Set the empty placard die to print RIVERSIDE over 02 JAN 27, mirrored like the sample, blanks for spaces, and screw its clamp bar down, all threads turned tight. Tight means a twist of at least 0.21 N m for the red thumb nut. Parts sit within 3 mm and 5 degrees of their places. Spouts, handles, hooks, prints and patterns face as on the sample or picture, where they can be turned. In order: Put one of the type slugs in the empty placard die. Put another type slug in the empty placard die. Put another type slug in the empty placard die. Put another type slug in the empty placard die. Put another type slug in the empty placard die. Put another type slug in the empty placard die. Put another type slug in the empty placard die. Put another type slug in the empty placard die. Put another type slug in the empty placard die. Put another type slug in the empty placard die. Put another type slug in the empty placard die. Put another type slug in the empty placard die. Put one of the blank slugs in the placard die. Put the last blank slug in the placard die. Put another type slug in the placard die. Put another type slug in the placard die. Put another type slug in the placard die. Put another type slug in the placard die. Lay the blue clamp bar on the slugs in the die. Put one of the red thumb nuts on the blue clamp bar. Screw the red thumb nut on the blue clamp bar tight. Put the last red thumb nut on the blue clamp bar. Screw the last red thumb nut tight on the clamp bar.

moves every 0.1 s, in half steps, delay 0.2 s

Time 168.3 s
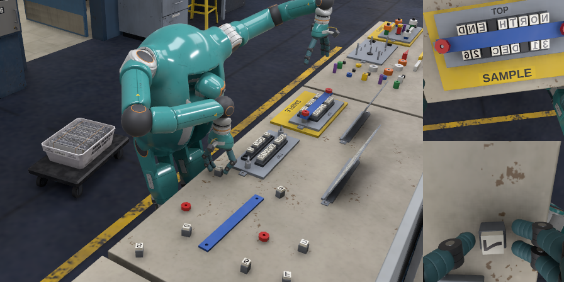C530 R519726600500600500410500543035t500474646i512526647m488525647e456663560 L619672736500600500433500425126t500575645i512426647m488426647e578646790

Rt500505500i500495500m500496500
Ri500494500m500495500
Rt500506500i500494500m500495500
Rt500506500i500494500m500495500
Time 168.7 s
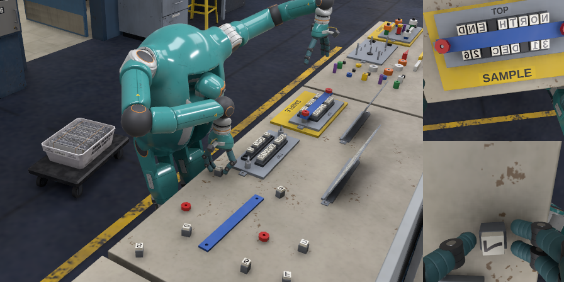C530 R519726600500600500410500543031t500476646i512524647m488524647e456663560 L619672736500600500433500425126t500575645i512426647m488426647e578646790

Rt500506500i500494500m500495500
Rt500502499i500498499m500499499
R500496500t500505498i500495498m500497499
R500480500t500509496i500493497m500494498
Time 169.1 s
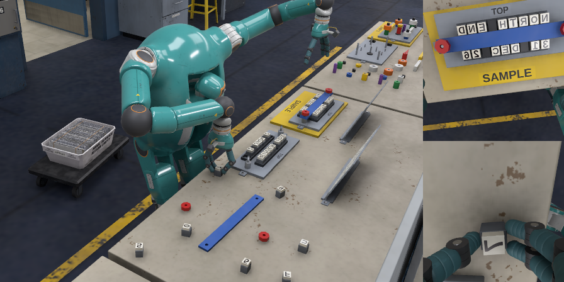C530 R519726600500600500410500543023t500480646i512519648m488520647e456663560 L619672736500600500433500425126t500575645i512426647m488426647e578646790

R502458502t500510496i500492497m500493498
R510436511
R522424525m500492498
R545436554500502500500i500491498e573468513
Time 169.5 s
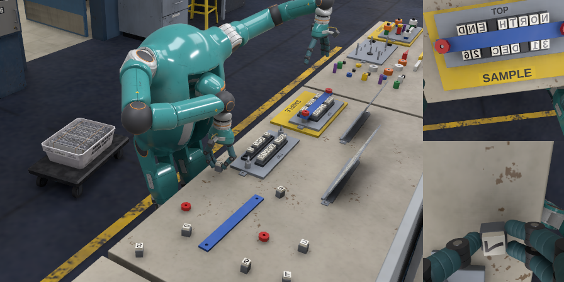C530 R519720600500600500410500543021t500481645i512519647m488519647e456660560 L619672736500600500433500425126t500575645i512426647m488426647e578646790

R562458578500504500500e603480525
R573480592500504500500e617496539
R577494598502506500500e619504551
R580500599502506500500
